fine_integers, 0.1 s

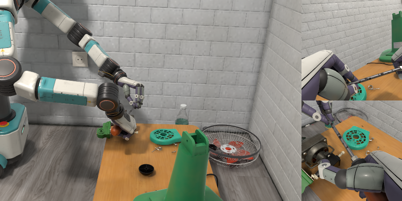R 551 -447 340, -29 34 -90, 96 10 -28, 0, tips 83 39 96, 19 31 78, 6 28 79, -8 26 77, -20 29 75. L 635 -330 401, 8 -60 -79, -79 44 -42, 0, tips 14 -44 121, 21 -55 121, 4 -49 122, -13 -47 119, -28 -50 106. Camera 435 -1469 951, 20 89 -41, 98 -20 4
55064,-44685,33963,-18514,-19394,-581,0,8261,3860,9594,1918,3065,7791,561,2836,7945,-832,2581,7743,-2000,2886,7477,63451,-33028,40150,12770,-24789,8934,0,1448,-4393,12092,2053,-5463,12099,386,-4863,12219,-1265,-4741,11942,-2825,-5012,10623

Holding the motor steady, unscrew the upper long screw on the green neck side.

55065,-44693,34006,-18515,-19393,-572,0,8253,3870,9598,1819,2963,7690,564,2840,7950,-837,2502,7697,-1944,2907,7497,63447,-33026,40173,12757,-24800,8932,0,1705,-6710,10884,1997,-3443,11217,409,-4471,12030,-1265,-4735,11942,-2812,-4998,10663
